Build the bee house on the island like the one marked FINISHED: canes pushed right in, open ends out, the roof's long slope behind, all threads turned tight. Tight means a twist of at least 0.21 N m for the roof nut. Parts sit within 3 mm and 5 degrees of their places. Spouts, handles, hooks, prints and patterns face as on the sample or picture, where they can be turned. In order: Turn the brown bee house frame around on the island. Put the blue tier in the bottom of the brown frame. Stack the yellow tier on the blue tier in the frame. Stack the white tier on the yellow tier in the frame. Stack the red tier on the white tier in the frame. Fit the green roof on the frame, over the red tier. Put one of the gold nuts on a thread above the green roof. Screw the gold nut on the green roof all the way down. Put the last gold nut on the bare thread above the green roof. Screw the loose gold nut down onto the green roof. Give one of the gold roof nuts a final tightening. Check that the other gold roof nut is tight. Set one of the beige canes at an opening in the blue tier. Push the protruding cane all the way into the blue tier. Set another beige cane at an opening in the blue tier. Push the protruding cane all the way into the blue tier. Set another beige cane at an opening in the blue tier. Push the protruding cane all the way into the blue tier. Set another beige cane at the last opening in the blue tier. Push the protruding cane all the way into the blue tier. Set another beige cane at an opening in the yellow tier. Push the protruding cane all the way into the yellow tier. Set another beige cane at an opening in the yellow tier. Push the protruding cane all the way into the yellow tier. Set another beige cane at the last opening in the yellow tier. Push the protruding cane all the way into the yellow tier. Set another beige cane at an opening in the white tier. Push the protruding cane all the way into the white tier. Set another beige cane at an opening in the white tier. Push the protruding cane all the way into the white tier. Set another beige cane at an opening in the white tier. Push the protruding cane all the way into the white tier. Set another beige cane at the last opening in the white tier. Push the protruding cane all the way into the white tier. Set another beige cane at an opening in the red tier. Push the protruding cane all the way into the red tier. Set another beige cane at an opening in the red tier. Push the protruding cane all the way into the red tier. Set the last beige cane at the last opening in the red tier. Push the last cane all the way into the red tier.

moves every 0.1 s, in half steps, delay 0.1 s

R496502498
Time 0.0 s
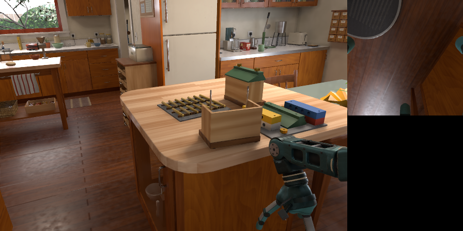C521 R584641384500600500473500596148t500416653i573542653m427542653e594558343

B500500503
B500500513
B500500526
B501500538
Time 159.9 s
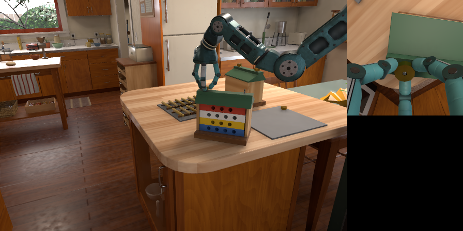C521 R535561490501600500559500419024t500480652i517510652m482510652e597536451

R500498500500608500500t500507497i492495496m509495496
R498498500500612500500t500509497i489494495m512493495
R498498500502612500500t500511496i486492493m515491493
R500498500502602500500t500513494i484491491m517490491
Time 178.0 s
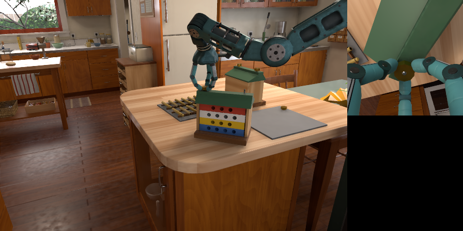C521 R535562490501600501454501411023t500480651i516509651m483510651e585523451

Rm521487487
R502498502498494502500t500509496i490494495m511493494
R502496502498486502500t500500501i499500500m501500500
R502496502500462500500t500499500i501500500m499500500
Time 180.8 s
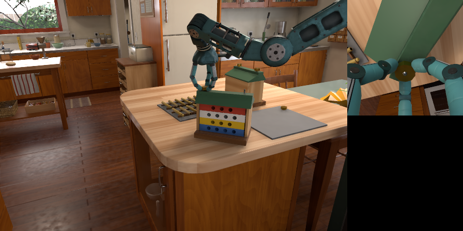C521 R535562490500600501454501411023t500480651i517510651m483510651e586523451

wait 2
Rt500511495m514491492
R500496500t500512495i486491492m515491492
Ri485491492m515491492
Rm515491492
Ri486491492m515491492
hold
Rt500509496i489493494m511493494
R500496500500492500500t500503499i496498499m504498499
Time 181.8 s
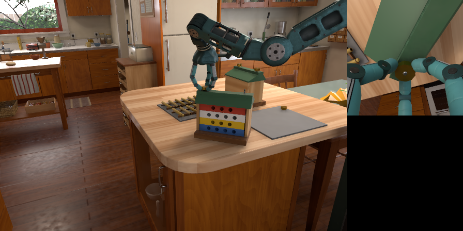C521 R535562490500600501454501411024t500479651i517510651m483510651e586523451

R500494500500478500500t500499500i501500500m499500500
R500496500500444500500t500499500m499501500
R502498498498408500500t500498499i501500499m498501499
R504500500498392500500t500497500i501501499m498501500
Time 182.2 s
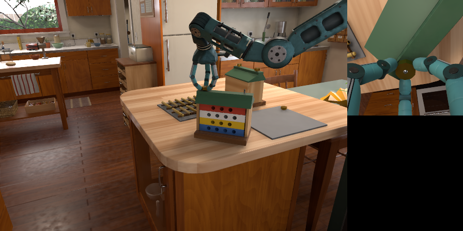C521 R535561490500600500483500401027t500478652i519511652m481511652e590529450

R502500500500390500500
R502500502500390500500
R500502502500398500500i502501500m498501500
R500502502500436500500t500499501i502501501
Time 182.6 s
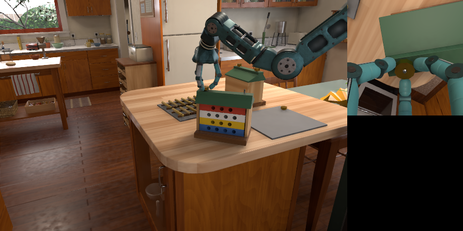C521 R535561490501600500561500421031t500475652i520512651m480512652e598536452

R500500500500476500500m498501501
hold
Rt500499500i501501501
Rm499500500
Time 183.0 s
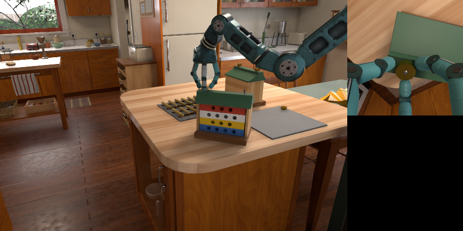C521 R535561491501600500575500434035t500474653i522513652m478513653e599536453

R502500500
R502500500500502500500t500505500i495497500m505497500
R500502500500506500500t500505500m505497500
R500502498500510500500t500505500
